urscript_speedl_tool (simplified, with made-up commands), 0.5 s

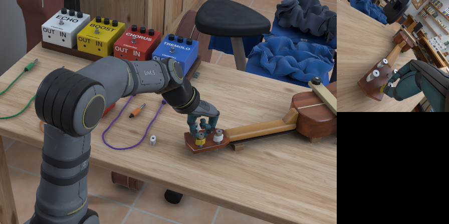R 119 801 918, -1 100 0, 96 2 27, 2, tips 14 28 104, 13 50 105, 6 37 54. Base. Camera 878, 3 63 78, 100 -5 0

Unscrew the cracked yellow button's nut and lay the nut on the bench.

speedl(in_tool([0.000, 0.000, 0.001, 0.01, -0.01, -1.22]), a=5)
rq_move(255)
set_thumb([0.000, 0.000, 0.000])
set_index([0.000, 0.000, 0.000])
set_middle([0.000, 0.000, 0.000])
set_base([0.000, 0.000, 0.000])
